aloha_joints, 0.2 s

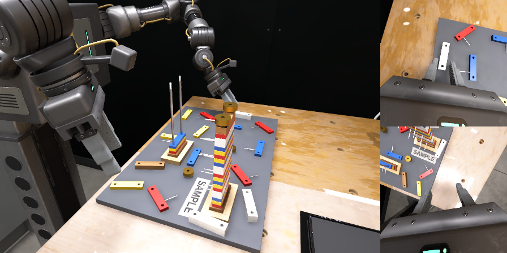R joints 140 62 -118 135 -74 16 -43, 424 -347 218, 27 13 -95, 44 -90 0, 60. L joints 105 43 -122 118 -43 -33 -37, 591 251 61, 61 -13 -78, -21 -98 0, 29. Torso joints 706. Base. Camera 612 -628 436, -19 86 -48, 98 21 -1
[1.828, 0.751, -2.128, 2.058, -0.758, -0.577, -0.653, 0.26, 2.445, 1.075, -2.051, 2.348, -1.293, 0.278, -0.752, 0.54, 0.706, 0.000, 0.000, 0.000]

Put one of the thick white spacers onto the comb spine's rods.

[1.781, 0.742, -2.132, 2.041, -0.727, -0.614, -0.672, 0.26, 2.445, 1.075, -2.051, 2.348, -1.293, 0.278, -0.752, 0.54, 0.706, 0.000, 0.000, 0.000]
